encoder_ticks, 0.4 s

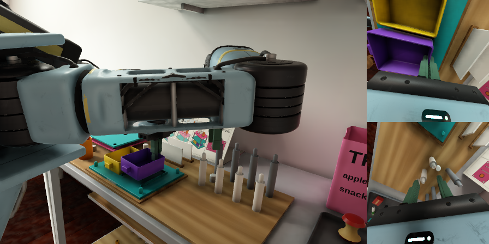R joints 123 53 -92 101 -86 92 -85, 516 -290 161, 1 0 -100, 72 69 0, 44. L joints 112 -5 -93 76 87 -85 -11, 469 -107 71, -1 -2 -100, 100 -2 -1, 2. Torso joints 403. Base. Camera -61 -621 417, 76 58 -29, 62 -78 5
3451,2648,996,3200,1067,3091,1075,44,3322,1995,984,2908,3037,1085,1923,2,403,0,0,2048

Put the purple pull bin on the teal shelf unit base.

3451,2646,996,3197,1066,3091,1074,44,3295,2008,978,2908,3020,1113,1917,0,403,0,0,2048
